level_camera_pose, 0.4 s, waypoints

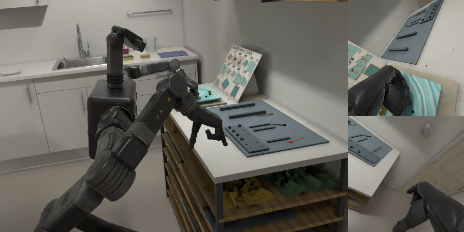R 77 459 940, 0 100 0, 100 0 9, 65, tips 15 -9 124, 15 99 126, 7 44 74, -10 40 66, -21 39 60. L 57 609 1842, 0 100 0, -91 0 41, 1, tips 17 -35 106, 19 -57 107, 6 -45 63, -10 -43 56, -22 -42 50. Base. Camera 645, -3 36 93, 100 7 0
R519615485500600500600500509065t500500500i500500500m500500500r500500500l500500500 L514652711500600500409500541001t500500500i500500500m500500500r500500500l500500500 B500500500

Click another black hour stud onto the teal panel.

R519615485500600501600500509065i500504499m500500499r500500499 L514653711500600500409500542000t501494497i501507497m500501500l501500501 B500499500
